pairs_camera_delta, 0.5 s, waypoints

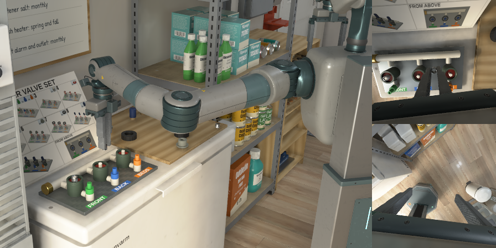R 581 -315 2124, -3 92 39, 97 -6 22, 128. L -269 64 1678, -4 92 40, 47 -33 82, 18. Base. Camera 1691, 4 -92 -40

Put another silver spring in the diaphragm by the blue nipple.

R: position x=+0 y=-1 z=+0 rotation rx=+0.0 ry=+0.0 rz=+0.1 | L: position x=-5 y=+24 z=-61 rotation rx=+0.1 ry=-0.7 rz=-0.3 grip=-3 | base forward=+0 left=+0 turn_left=+0.0
